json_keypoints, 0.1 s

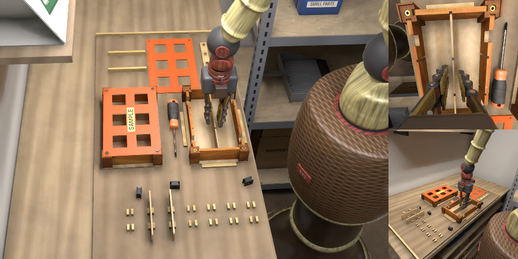R 369 -233 62, 0 0 -100, 92 -40 0, 20. Base. Camera 978 623 1208, -35 -55 -75, -87 48 5
{"arm": {"points": [369.3, -232.7, 181.7, 350.9, -224.7, 61.7, 387.6, -240.5, 61.7]}, "base": [0.0, 0.0, 0.000]}

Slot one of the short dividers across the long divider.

{"arm": {"points": [369.4, -233.2, 208.2, 350.8, -225.1, 88.3, 387.5, -240.9, 88.2]}, "base": [0.2, 0.0, 0.000]}
